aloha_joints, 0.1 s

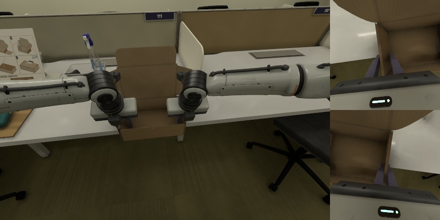R joints 91 32 -104 100 68 -70 74, 541 -126 768, 35 0 -94, 0 -100 0, 9. L joints 91 28 -102 98 70 -73 75, 538 97 782, 34 -1 -94, 0 -100 1, 35. Torso joints 257. Base. Camera 151 -10 1230, 71 -9 -70, -13 -99 0
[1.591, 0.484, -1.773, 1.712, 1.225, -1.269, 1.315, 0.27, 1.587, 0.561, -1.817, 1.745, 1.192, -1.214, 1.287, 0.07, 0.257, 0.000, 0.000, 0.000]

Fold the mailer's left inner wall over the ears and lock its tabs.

[1.574, 0.475, -1.779, 1.700, 1.208, -1.260, 1.328, 0.24, 1.583, 0.558, -1.819, 1.740, 1.195, -1.213, 1.281, 0.00, 0.257, 0.000, 0.000, 0.001]
